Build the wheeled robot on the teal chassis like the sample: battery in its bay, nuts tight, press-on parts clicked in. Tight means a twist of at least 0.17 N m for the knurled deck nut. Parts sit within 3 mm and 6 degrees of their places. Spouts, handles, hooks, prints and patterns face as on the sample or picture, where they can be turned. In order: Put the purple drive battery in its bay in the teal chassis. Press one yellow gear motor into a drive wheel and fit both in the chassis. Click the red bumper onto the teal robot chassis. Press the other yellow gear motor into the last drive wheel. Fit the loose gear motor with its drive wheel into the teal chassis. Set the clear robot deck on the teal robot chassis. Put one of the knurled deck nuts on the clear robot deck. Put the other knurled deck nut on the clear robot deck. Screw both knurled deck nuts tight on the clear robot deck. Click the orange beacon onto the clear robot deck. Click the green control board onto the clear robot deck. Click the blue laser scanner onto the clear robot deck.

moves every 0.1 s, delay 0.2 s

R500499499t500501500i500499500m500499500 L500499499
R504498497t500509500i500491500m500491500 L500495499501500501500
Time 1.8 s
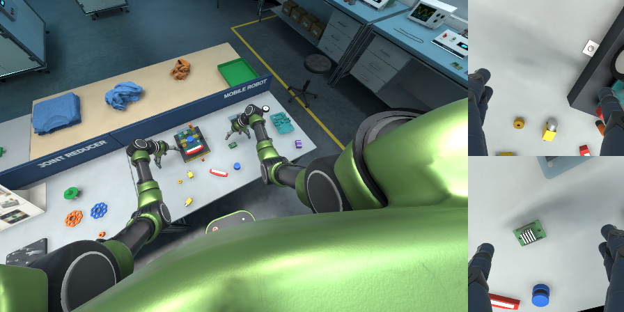C564 R508715388497600502599503515126t500425646i512574647m488574647e543647305 L403715351500600503568498573126t500575645i512426647m488426647e430649260

R510496494500501500500t500512500i500488500m500488500 L499488498502499503500
R521493487t500511499i500489499m500489499 L498476497506499507500
R533490480500502500500t500510499i500490499m500490499 L496461496509498511500
R546487472500503499500t500511500i500489500m500489500 L494446494514497517500
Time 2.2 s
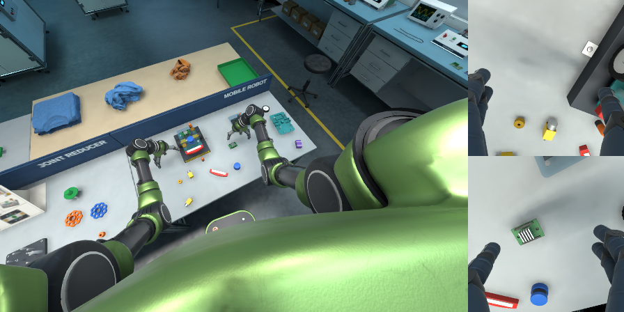C564 R510715386497600502599503514108t500437646i512562647m488562647e544648303 L402712350497600505568499574126t500575645i512426647m488426647e432650257

R558484466499504499500t500512500i500488500m500488500 L492434493518496523500
R565482462499505499500t500512500i500488500m500488500 L490429492523495529500
R569481460499505499500t500512500i500488500m500488500 L487430491527494534500
R566481461499504499500t500501500i500499500m500499500 L487439491528494535500
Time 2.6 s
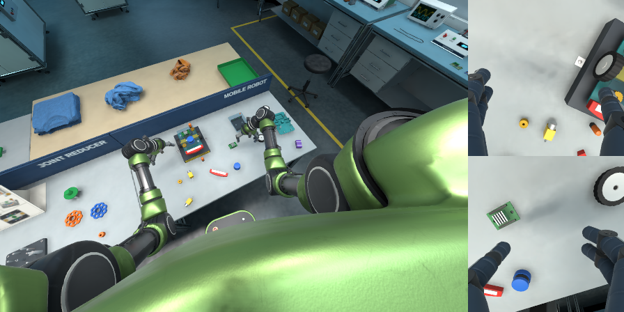C564 R527710377498600502599502510080t500450645i512548647m488548647e549652291 L399694350475594521565500576126t500575645i512426647m488426647e438654246

R559483465499504499500t500512499i500491500m500491500 L486451492527494533500
R548486472499503499500t500504500i500496500m500496500 L488465493522495528500
R535490479t500505500i500495500m500495500 L491478495517496522500
R522493487t500512498i500490499m500490499 L494488496511498515500
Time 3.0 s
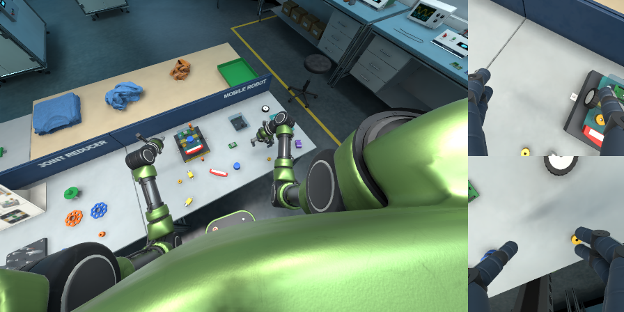C564 R546705367498600502600502506062t500461645i512540647m488540647e552655282 L394676348443570543560500580126t500575645i512426647m488426647e445656231

R511497492499501499500t500501500i500499500m500499500
R505498496
Rt500494501
hold
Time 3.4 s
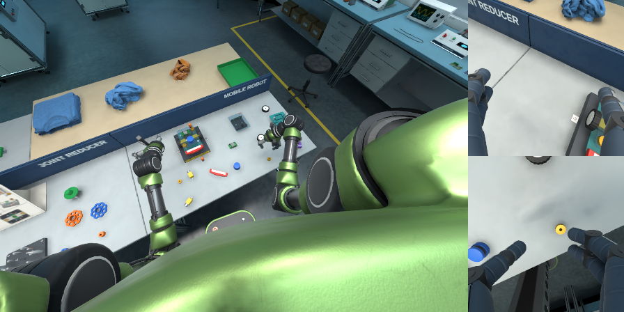C564 R552703363499600501600501504055t500464645i512536646m488536646e553655279 L392673348434558547558500581126t500575645i512426647m488426647e447656226

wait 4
L499500498
R500499499
hold
hold
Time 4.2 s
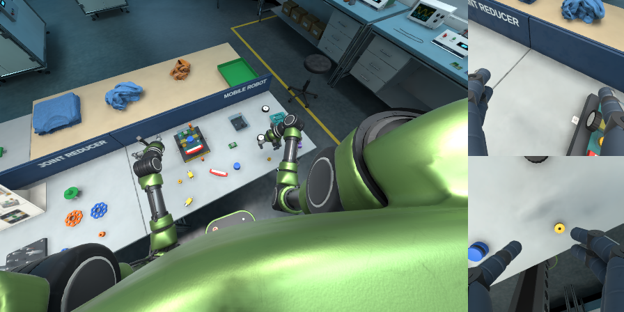C564 R552703363499600500600501504059t500461645i512538647m488538647e553655279 L392673347433557548558500581126t500575645i512426647m488426647e447656226

L500499499
B501496500
B505487500
B510474500
B514461500
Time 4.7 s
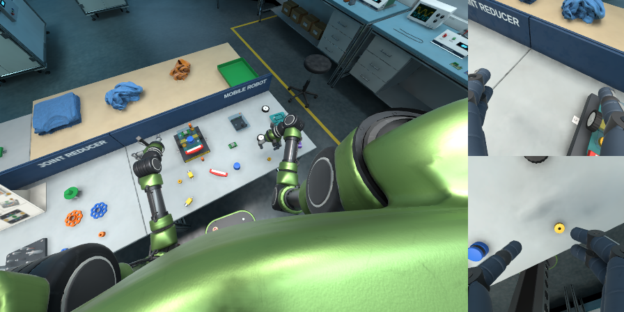C564 R552703364499600501600501504059t500461645i512538647m488538647e555655281 L392673348434558548558500581126t500575645i512426647m488426647e449656227

B517451500
B519445500
B520443500
B519445500
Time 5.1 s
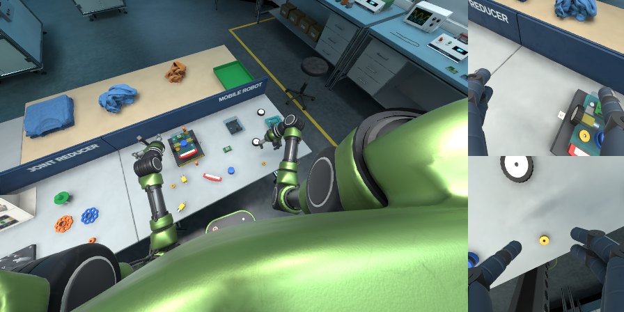C564 R553703364499600501600501504060t500461645i512538647m488538647e557655283 L393673348434558548558500581126t500575645i512426647m488426647e451656229

B518450501
B515457501
B512467500
B507479500
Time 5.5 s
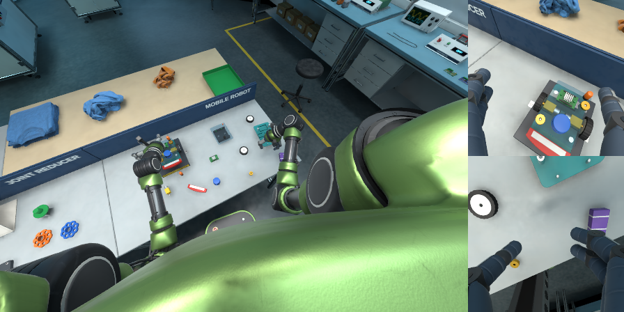C564 R551703363499600500600501504060t500461645i512538647m488538647e553655280 L391673347433557547558501581126t500575645i512426647m488426647e447656226

hold
hold
hold
hold
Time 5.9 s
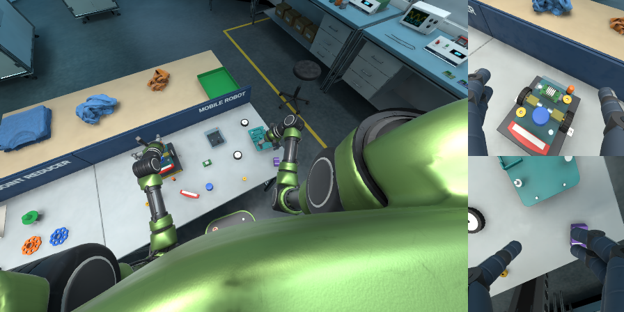C564 R550703362499600500600501504060t500461645i512538647m488538647e551655277 L391673346433557547558501581126t500575645i512426647m488426647e445656224

hold
R503501502500500500500
hold
hold
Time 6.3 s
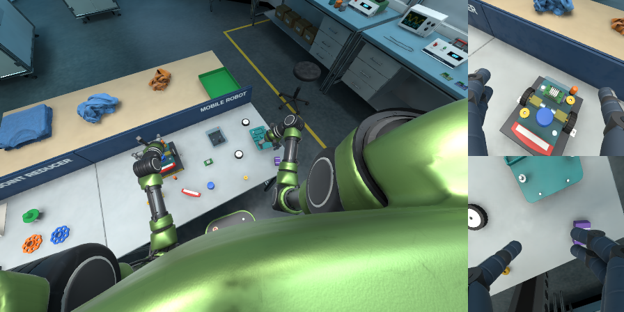C564 R552703364499600501600501504060t500461645i512538647m488538647e554655280 L393673348434558548558500581126t500575645i512426647m488426647e448656227

hold
hold
hold
hold
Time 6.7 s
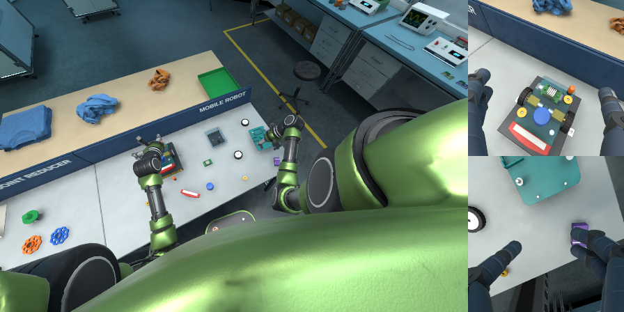C564 R552703363499600500600501504060t500461645i512538647m488538647e552655279 L392673347433557548558500581126t500575645i512426647m488426647e447656226

hold
R501500499
R506503496
R512507492500501500500
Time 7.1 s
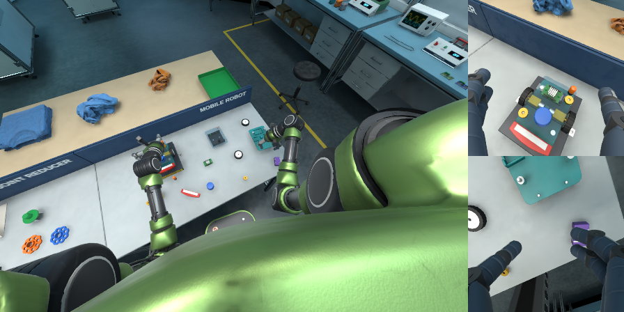C564 R552703363499600501600501504060t500461645i512538647m488538647e553655279 L392673347433558548558500581126t500575645i512426647m488426647e447656226

R523514486
R532521481500502500500
R539529478500503499500
R540535478
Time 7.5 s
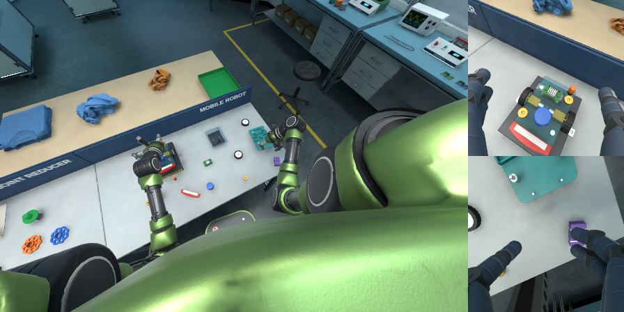C564 R556706361499600501600501504060t500461645i512538647m488538647e553655277 L392673347433558548558500581126t500575645i512426647m488426647e447656226

R535535481499503499500
R526533484
R516526490
R508519494
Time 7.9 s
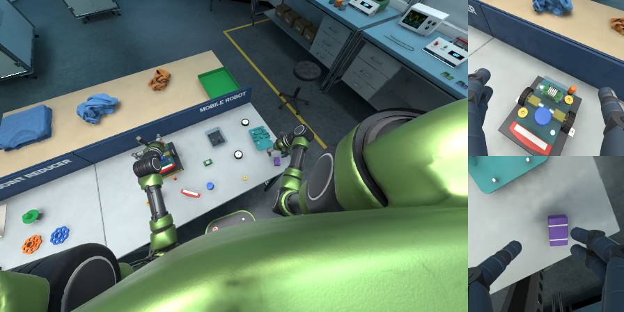C564 R568716355499600500600501501060t500461645i512538647m488538647e554656275 L392673347433557548558500581126t500575645i512426647m488426647e447656226

hold
hold
R500501499
hold
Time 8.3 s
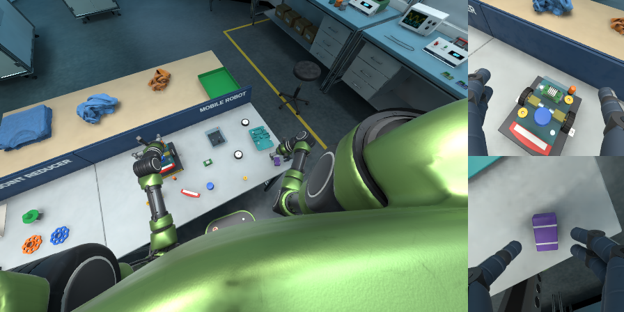C564 R571722353500600499600500500060t500461645i512538647m488538647e554655275 L392673347433558548558500581126t500575645i512426647m488426647e447656226

hold
hold
R499504500t500505500i500495500m500495500
R499508501501499500500
R499513501t500505500i500495500m500495500
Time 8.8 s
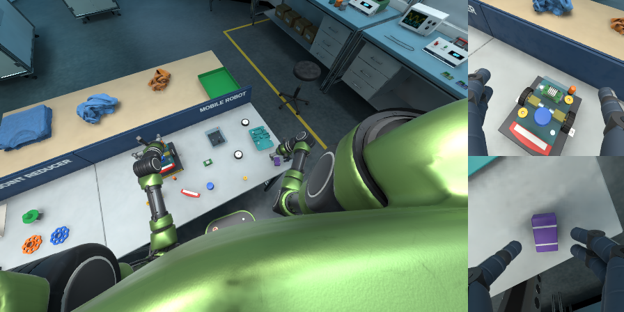C564 R571723353500600500600500500058t500462645i512537647m488537647e554655275 L392673347433557548558500581126t500575645i512426647m488426647e447656226

R499515500t500505500i500495500m500495500
R499515500t500505500i500495500m500495500
R500513499t500505500i500495500m500495500
R500509499t500505500i500495500m500495500
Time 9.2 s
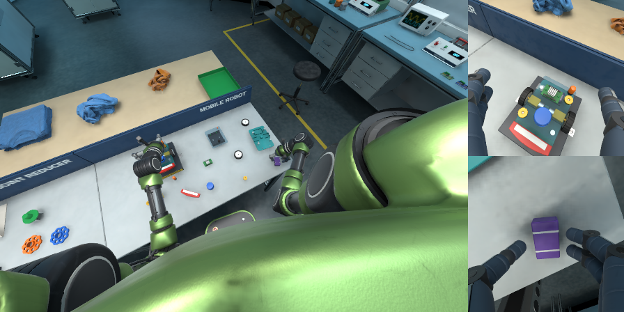C564 R571728353500600500600500501045t500468646i512531647m488531647e554655276 L392673347433558548558500581126t500575645i512426647m488426647e447656226

R500506499t500505500i500495500m500495500
Rt500505500i500495500m500495500
Rt500505500i500495500m500495500
Rt500505500i500495500m500495500
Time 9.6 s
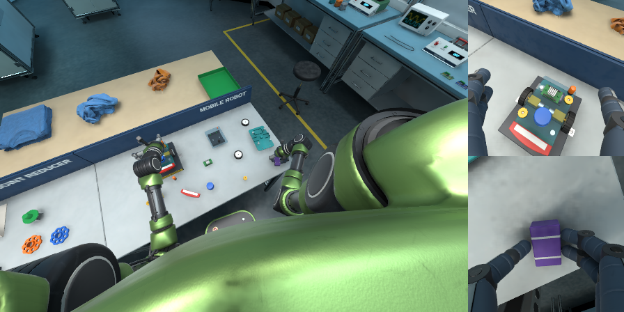C564 R571730354500600500600500501034t500474646i512525647m488525647e555655276 L392673347433557548558500581126t500575645i512426647m488426647e447656226

Rt500503499i500498499m500498499
Rt500508497i500494498m500494498
Rt500514495i500490497m500490497
Rt500515495i500488497m500488497
Ri500488496m500488496
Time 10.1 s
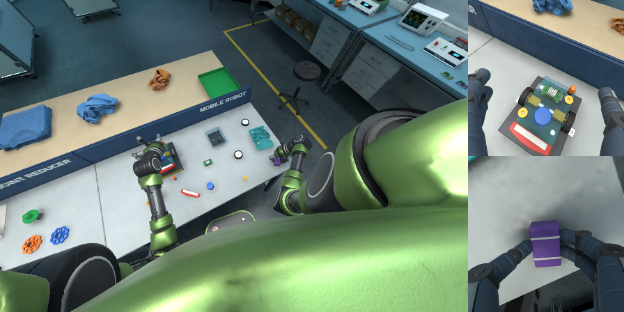C564 R571730354500600500600500501029t500477645i512523646m488523646e555655276 L392673347433558548558500581126t500575645i512426647m488426647e447656226

R500498499 L500500498t500496500i500504500m500504500
R500495499 L501503493498501498500t500488500i500512500m500512500
R499490501500501499500 L502507486496502496500t500488500i500512500m500512500
R497482506500504499500 L503514473491504492500t500489500i500511500m500511500
R493474513500509500500 L504522462487506487500t500489500i500511500m500511500
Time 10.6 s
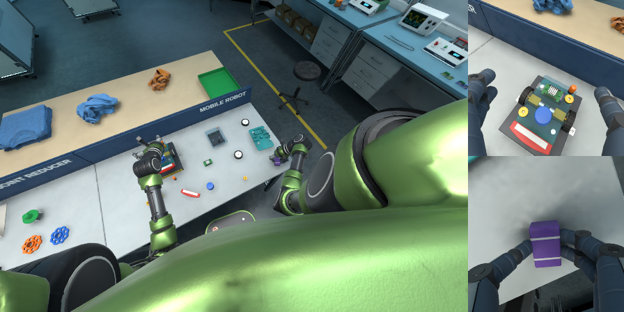C564 R571729354500600500600500501028t500477645i512523646m488523646e554655276 L392674346435559547559501581111t500565646i512437647m488437647e447656225

R488467524500516500500 L505530449482508483500t500489500i500511500m500511500
R482462536500523500500 L505537441478509479500t500489500i500511500m500511500
R476462549500531500500 L504543436474511476500t500489500i500511500m500511500
R471465559500537500500 L502547436472512473500t500489500i500511500m500511500
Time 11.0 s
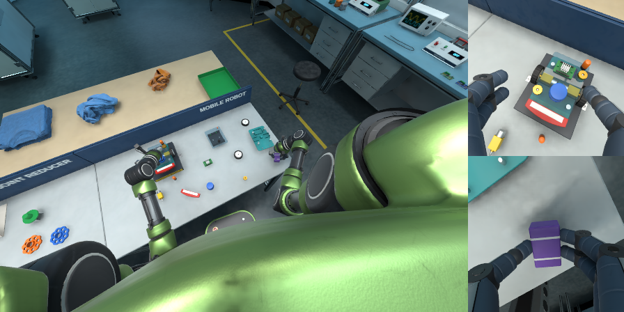C564 R568720360501600500599499486028t500477645i512523646m488523646e554655278 L394683332449576540565504576086t500552646i512449647m488449647e450656221

R467472566500542500500 L499551438470513471500t500489500i500511500m500511500
R464479570501545500500 L496553441469513471500t500489500i500511500m500511500
R463489571501546500500 L493555447470512472500t500491498i500507499m500507499
R463498571501545500500 L492554455472511475500t500498500i500502500m500502500
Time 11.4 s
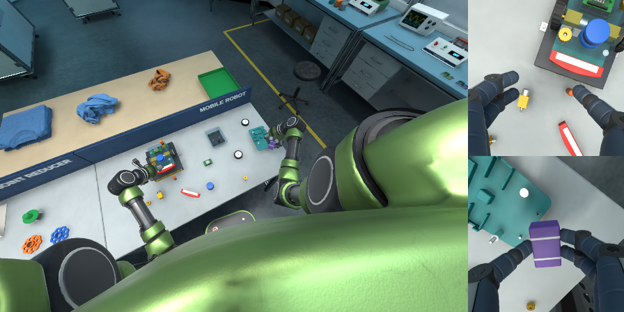C564 R558711380501600498584498446028t500477645i512523646m488523646e554654287 L395700312479596518576505564059t500539646i512462647m488462647e449656226

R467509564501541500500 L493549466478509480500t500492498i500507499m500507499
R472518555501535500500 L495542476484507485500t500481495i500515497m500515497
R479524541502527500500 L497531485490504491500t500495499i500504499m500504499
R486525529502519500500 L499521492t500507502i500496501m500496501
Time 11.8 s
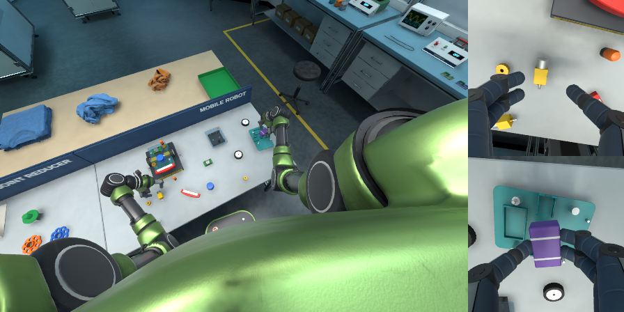C564 R548713401501600497551497414028t500477645i512523646m488523646e552649301 L394716299504600493584501555039t500527644i512471646m488471646e440656234

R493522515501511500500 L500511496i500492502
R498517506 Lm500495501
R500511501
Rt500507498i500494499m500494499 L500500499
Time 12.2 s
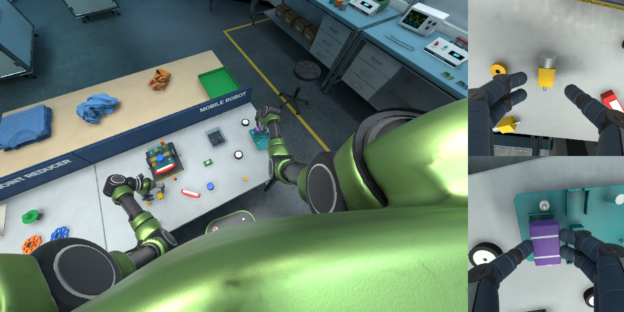C564 R544720409500600498536498407012t500486642i512516644m488516644e550646308 L394722297508599488585500553048t500533645i512468647m488468646e438655236

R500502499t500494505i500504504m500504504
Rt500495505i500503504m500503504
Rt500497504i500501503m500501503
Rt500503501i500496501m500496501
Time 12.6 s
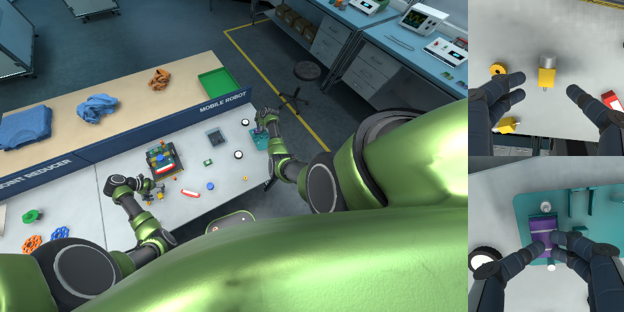C564 R544722409500600498536498407011t500487645i512515646m488515646e550646309 L394722297508599488585500553050t500534646i512467647m488467646e438655236

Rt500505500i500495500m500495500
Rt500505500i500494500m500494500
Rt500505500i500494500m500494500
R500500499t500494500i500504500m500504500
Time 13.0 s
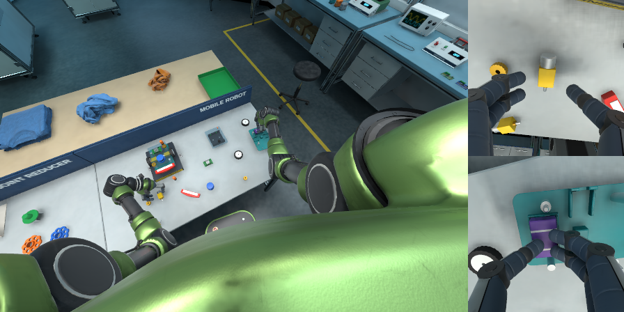C564 R544722409500600498536498407003t500491646i512510647m488510647e550646309 L394722297508599488585500553050t500534646i512467647m488467646e438655237

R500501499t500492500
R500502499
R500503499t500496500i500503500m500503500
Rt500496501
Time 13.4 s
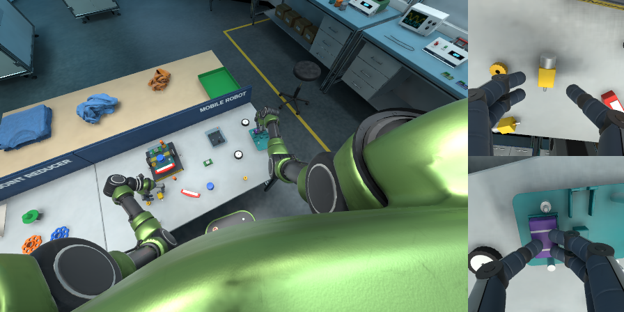C564 R544722409500600498536498407010t500486645i512513647m488513647e550646309 L394722297508599488585500553050t500534646i512467647m488467646e438655237

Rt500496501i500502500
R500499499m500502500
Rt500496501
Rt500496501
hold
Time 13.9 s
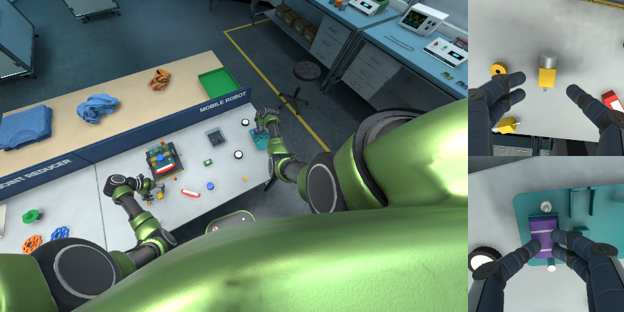C564 R544722409500600498536498407013t500485645i512515647m488515647e550645309 L394722298508599488585500553050t500534646i512467647m488467646e438655237

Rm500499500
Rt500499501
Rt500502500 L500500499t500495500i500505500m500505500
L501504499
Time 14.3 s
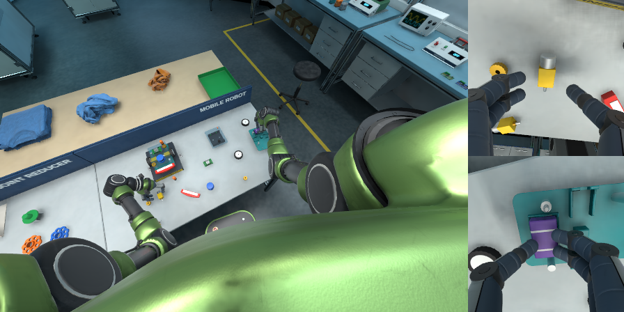C564 R544722409500600498536498407016t500482646i512515647m488515647e550645309 L394722297508599488585500553050t500534646i512467647m488467646e438655237

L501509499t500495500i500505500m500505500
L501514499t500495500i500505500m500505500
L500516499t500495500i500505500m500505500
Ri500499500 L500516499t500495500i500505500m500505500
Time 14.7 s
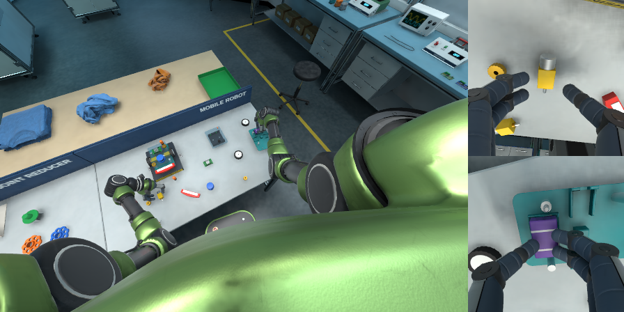C564 R543722409500600498536498407014t500483646i512515647m488514647e550645309 L394724297508599488585500553038t500528646i512473647m488473646e438655237

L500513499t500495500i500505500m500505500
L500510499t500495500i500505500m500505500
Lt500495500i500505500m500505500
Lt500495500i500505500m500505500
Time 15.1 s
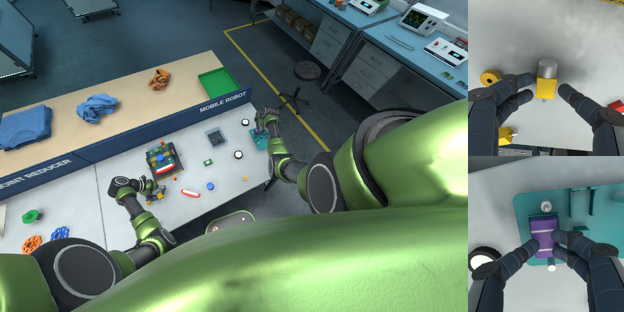C564 R544722409500600498536498407014t500484646i512514647m488514647e550645309 L394729297508599488585500553026t500522646i512479647m488479646e437655237

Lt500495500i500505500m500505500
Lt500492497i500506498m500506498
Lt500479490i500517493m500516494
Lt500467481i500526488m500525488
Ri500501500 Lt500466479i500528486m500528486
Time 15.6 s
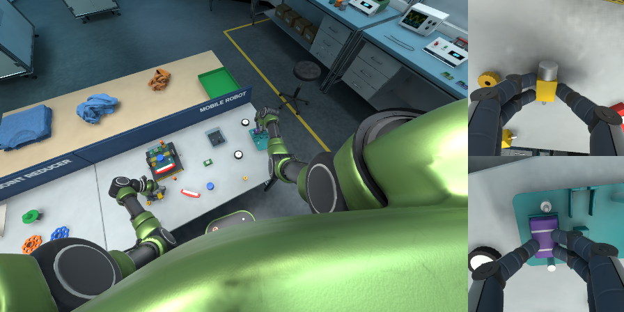C564 R543722409500600498536498407014t500484646i512514647m488514647e550645309 L394730297508599488585500553020t500519646i512482647m488482647e437655237

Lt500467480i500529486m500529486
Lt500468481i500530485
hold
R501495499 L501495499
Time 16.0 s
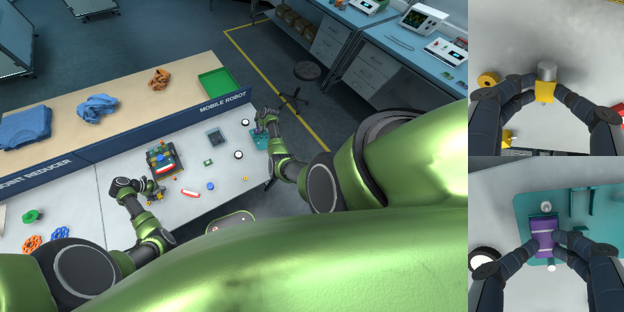C564 R544722409500600498536498407014t500484646i512515647m488514647e550645309 L394730297508599488585500553017t500516644i512482647m488482646e437655237

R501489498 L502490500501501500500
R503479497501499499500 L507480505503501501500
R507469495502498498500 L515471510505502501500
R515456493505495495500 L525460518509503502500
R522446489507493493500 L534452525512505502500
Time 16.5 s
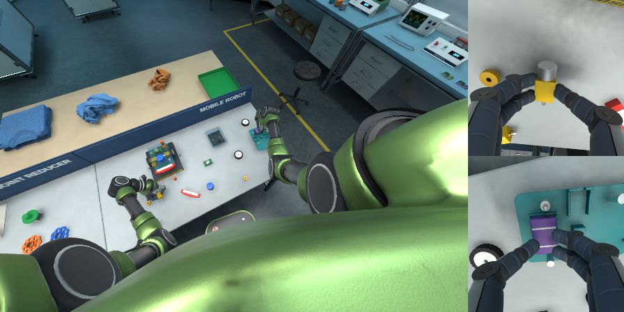C564 R544717408501600499536499407014t500484646i512515647m488514647e550647307 L395725299507599490585499553017t500516644i512482647m488482646e439655236

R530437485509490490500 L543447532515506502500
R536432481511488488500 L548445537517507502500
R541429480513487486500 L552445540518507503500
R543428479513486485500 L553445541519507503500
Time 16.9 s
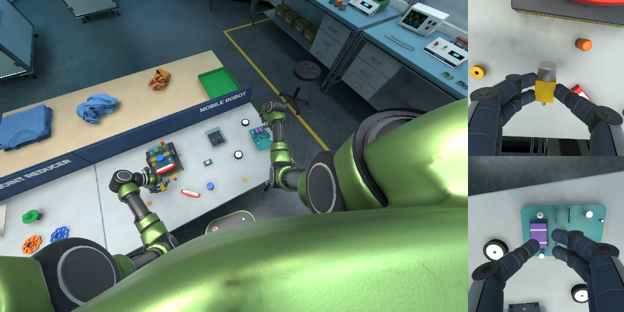C564 R553698405510599509545504411014t500484646i512515647m488514647e552650298 L407709309504600504588495547017t500516644i512482647m488482646e444656231

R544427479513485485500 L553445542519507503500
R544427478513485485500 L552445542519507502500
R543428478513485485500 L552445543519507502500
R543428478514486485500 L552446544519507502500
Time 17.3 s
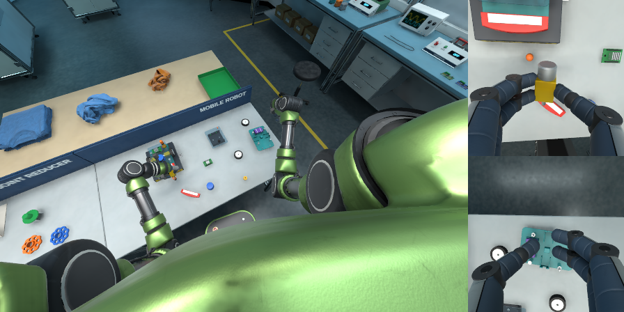C564 R567675400523594526560508420014t500484646i512515647m488514647e553653290 L423692323500597524592490538017t500516644i512482647m488482646e447656228

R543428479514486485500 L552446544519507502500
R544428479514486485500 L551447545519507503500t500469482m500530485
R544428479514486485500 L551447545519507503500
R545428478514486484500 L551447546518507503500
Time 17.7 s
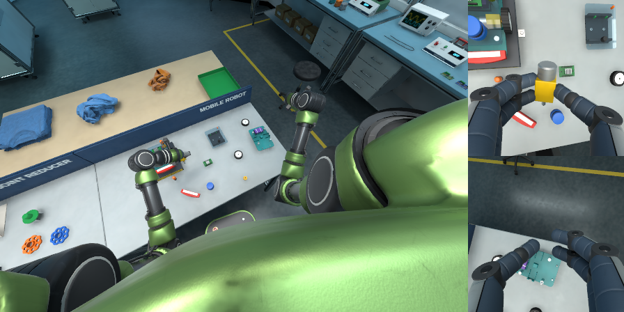C564 R581652394531584545573509432014t500484646i512515647m488514647e556654287 L440675338500590543595486529017t500516644i512482647m488482646e445656231

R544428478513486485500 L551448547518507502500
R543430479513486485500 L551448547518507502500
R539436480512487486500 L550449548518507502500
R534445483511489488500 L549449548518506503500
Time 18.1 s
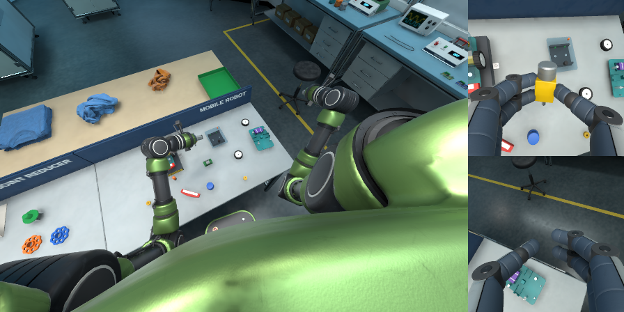C564 R595629388535570562584506446014t500484646i512515647m488514647e562652289 L456658354501580560597485519017t500516644i512482647m488482646e445655241

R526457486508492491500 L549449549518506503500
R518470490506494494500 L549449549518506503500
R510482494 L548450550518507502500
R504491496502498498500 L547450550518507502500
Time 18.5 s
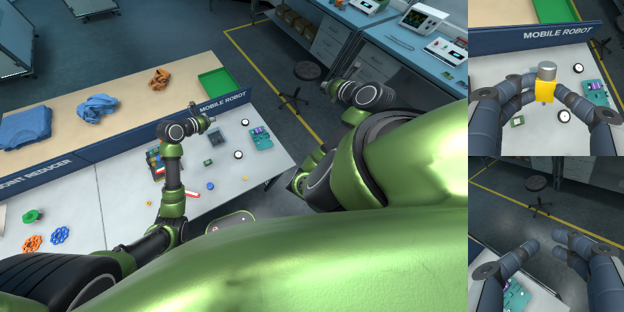C564 R605614384535559573590501456014t500484646i512515647m488514647e570650293 L472642371502567574599486510017t500516644i512482647m488482646e447652255

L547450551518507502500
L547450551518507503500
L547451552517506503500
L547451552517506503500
